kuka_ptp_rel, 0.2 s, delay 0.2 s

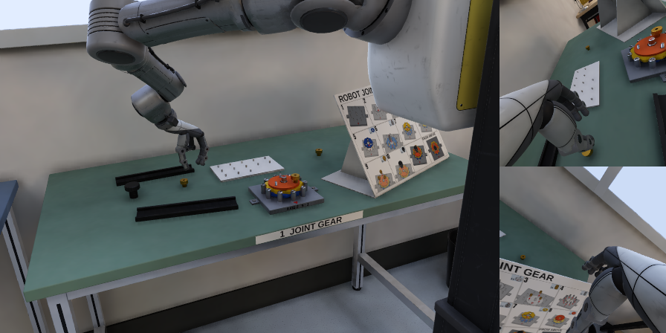R joints 46 89 -37 115 -108 66 -137, 559 -358 354, 0 0 -100, 100 0 0, 104, tips 9 -10 133, 25 112 135, 7 113 135, -11 113 131. L joints 63 61 -87 79 124 -35 -56, 671 336 82, -1 0 -100, -46 89 0, 35, tips 14 -25 134, 26 -76 135, 6 -76 135, -11 -43 71. Torso joints 881. Base. Camera -458 552 514, 88 -30 -37, -35 -94 -5

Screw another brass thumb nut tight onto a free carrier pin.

R: PTP_REL {A1 -0.03, A2 0.05, A3 0.01, A4 0.06, A5 0.00, A6 -0.03, A7 0.04}
L: PTP_REL {A1 0.57, A2 -0.70, A3 -2.64, A4 -0.63, A5 -1.28, A6 3.00, A7 4.33}
L: GRIP(34.7)
